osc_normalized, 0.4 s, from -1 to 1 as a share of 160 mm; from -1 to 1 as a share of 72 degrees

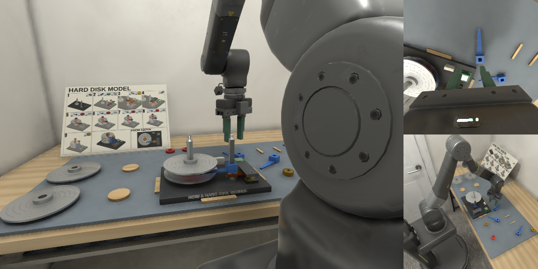R 529 -126 96, -1 1 -100, 25 -97 -1, 44. Base. Camera -23 175 261, 92 -32 -24, -34 -94 -3

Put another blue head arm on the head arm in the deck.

[0.066, -0.138, -0.217, 0.003, -0.002, -0.004, 0.21, 0.000, 0.000, 0.000]
